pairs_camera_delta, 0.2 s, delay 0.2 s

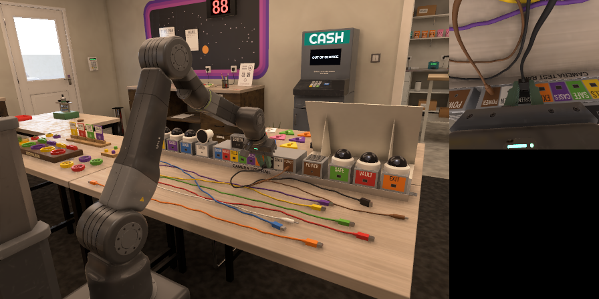R 155 55 1154, 30 70 65, -84 -14 53, 20. Base. Camera 453, -3 -96 -29

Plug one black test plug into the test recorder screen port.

position x=+6 y=-2 z=+8 rotation rx=+0.0 ry=-0.2 rz=-0.1 grip=-20 | base forward=+0 left=+0 turn_left=+0.0
